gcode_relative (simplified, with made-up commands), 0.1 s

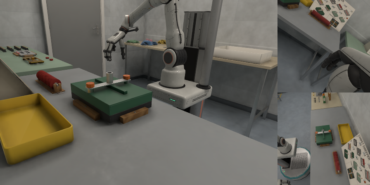R 167 -453 885, -1 1 -100, 100 -6 -1, 106, tips 22 1 179, 33 127 178, 9 131 178, -14 57 94, -31 56 85. Camera 1016 686 1145, -65 -67 -35, -73 68 4

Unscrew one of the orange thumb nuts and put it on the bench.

G91 G1 X22.0 Y6.0 Z2.9 A0.0 B0.1 C-0.9 S96.8
M100 (thumb) 0.1 2.0 0.0
M100 (index) 0.0 -3.9 0.1
M100 (middle) 0.0 -4.0 0.0
